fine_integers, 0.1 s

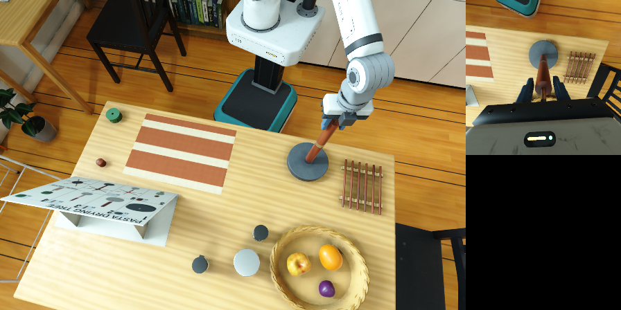R 478 440 1061, -1 0 -100, -47 88 0, 39. Base. Camera 924 383 1719, -32 -20 -93, -50 87 -2
47791,43978,106145,7538,-30431,-14,3943,0,0,0

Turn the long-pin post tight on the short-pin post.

47775,43961,106203,7635,-30409,-29,3943,0,0,0
